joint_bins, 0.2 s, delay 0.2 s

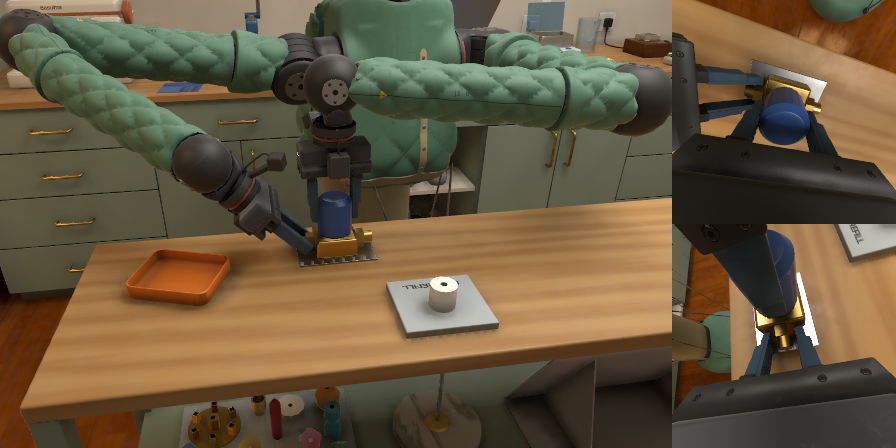R joints -23 103 14 127 135 -47 -65, 566 -338 26, 7 70 -71, 100 -10 0, 32. L joints 93 1 -84 101 94 -95 -83, 571 -285 74, 0 0 -100, 4 100 0, 56. Torso joints 473. Base. Camera 1342 -480 478, -85 22 -47, 25 97 -1

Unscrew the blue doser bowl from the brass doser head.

128 128 128 128 128 128 128 42 130 128 126 128 129 130 210 102 128 128 128 128
